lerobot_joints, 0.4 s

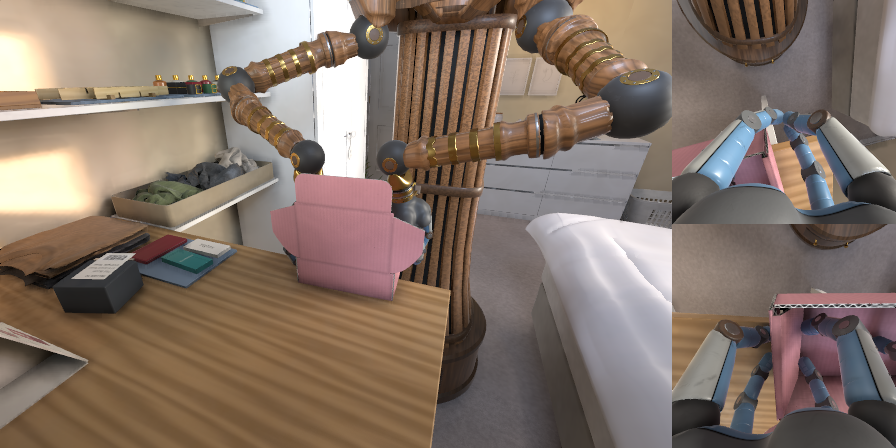R joints 57 75 -119 114 63 -71 17, 539 -243 784, 0 1 -100, 66 75 0, 56, tips 0 -30 178, 45 1 180, 1 45 180, -31 0 179. L joints 20 70 -113 108 74 -87 42, 440 12 798, -17 21 -96, -60 75 28, 131, tips 0 10 179, 13 0 181, 0 -140 160, -13 0 181. Torso joints 379. Base. Camera 1193 98 1235, -84 -35 -42, -38 92 -1
{"right_j1.pos": 57.0, "right_j2.pos": 74.7, "right_j3.pos": -119.1, "right_j4.pos": 113.9, "right_j5.pos": 63.0, "right_j6.pos": -70.9, "right_j7.pos": 17.0, "right_grip.pos": 29, "right_thumb_x.pos": 0.0, "right_thumb_y.pos": -30.4, "right_thumb_z.pos": 178.4, "right_index_x.pos": 44.9, "right_index_y.pos": 0.7, "right_index_z.pos": 179.6, "right_middle_x.pos": 0.9, "right_middle_y.pos": 45.3, "right_middle_z.pos": 179.5, "right_ring_x.pos": -31.5, "right_ring_y.pos": 0.1, "right_ring_z.pos": 178.7, "left_j1.pos": 20.2, "left_j2.pos": 70.4, "left_j3.pos": -113.1, "left_j4.pos": 107.7, "left_j5.pos": 74.4, "left_j6.pos": -87.2, "left_j7.pos": 41.9, "left_grip.pos": 67, "left_thumb_x.pos": 0.0, "left_thumb_y.pos": 10.1, "left_thumb_z.pos": 178.6, "left_index_x.pos": 13.0, "left_index_y.pos": -0.5, "left_index_z.pos": 180.7, "left_middle_x.pos": -0.3, "left_middle_y.pos": -140.2, "left_middle_z.pos": 160.4, "left_ring_x.pos": -13.1, "left_ring_y.pos": -0.2, "left_ring_z.pos": 180.6, "t1.pos": 379.1, "forward.pos": 0.0, "left.pos": 0.0, "turn_left.pos": 0.0}

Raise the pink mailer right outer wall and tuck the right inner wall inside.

{"right_j1.pos": 57.3, "right_j2.pos": 74.9, "right_j3.pos": -119.2, "right_j4.pos": 113.8, "right_j5.pos": 63.1, "right_j6.pos": -70.7, "right_j7.pos": 16.6, "right_grip.pos": 24, "right_thumb_x.pos": 0.0, "right_thumb_y.pos": -24.1, "right_thumb_z.pos": 178.5, "right_index_x.pos": 42.7, "right_index_y.pos": 0.3, "right_index_z.pos": 179.1, "right_middle_x.pos": -0.5, "right_middle_y.pos": 42.9, "right_middle_z.pos": 179.1, "right_ring_x.pos": -23.4, "right_ring_y.pos": 0.1, "right_ring_z.pos": 178.8, "left_j1.pos": 17.0, "left_j2.pos": 69.8, "left_j3.pos": -113.1, "left_j4.pos": 102.5, "left_j5.pos": 78.7, "left_j6.pos": -90.3, "left_j7.pos": 39.9, "left_grip.pos": 59, "left_thumb_x.pos": 0.0, "left_thumb_y.pos": 9.7, "left_thumb_z.pos": 178.5, "left_index_x.pos": 9.6, "left_index_y.pos": -0.3, "left_index_z.pos": 179.4, "left_middle_x.pos": 1.7, "left_middle_y.pos": -128.2, "left_middle_z.pos": 168.4, "left_ring_x.pos": -10.2, "left_ring_y.pos": 0.1, "left_ring_z.pos": 178.6, "t1.pos": 378.3, "forward.pos": 0.1, "left.pos": 0.0, "turn_left.pos": 0.0}
